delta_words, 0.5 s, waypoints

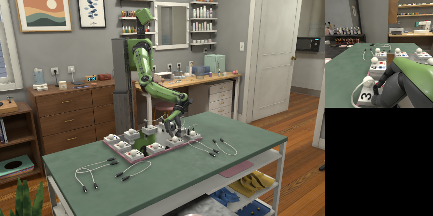R 57 527 1239, 19 81 -56, -90 -9 -43, 10, tips 15 29 125, 15 65 126, 7 43 70, -10 41 64. Base. Camera 1415, -1 29 96, 100 2 0

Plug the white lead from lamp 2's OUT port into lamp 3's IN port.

R right 1 up 7 near 1 tipaway 0 close 1t500501500i500498499m500500504r500500502 B500500500
